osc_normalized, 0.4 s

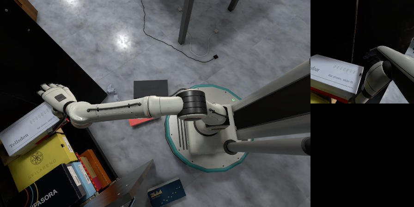R 879 -88 678, 56 5 -83, 52 -80 30, 136, tips 21 -22 171, 29 156 172, 6 156 174, -17 157 169, -40 154 141. Base. Camera 359 135 1468, 2 -26 -97, -100 6 -3

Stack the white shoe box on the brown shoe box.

[-0.161, -0.086, 0.006, 0.192, 0.099, -0.085, -1.00, 0.002, 0.072, 0.036, 0.003, -0.071, 0.034, 0.000, -0.081, 0.021, 0.000, -0.080, 0.025, 0.002, -0.066, 0.046, 0.000, 0.000, 0.000]
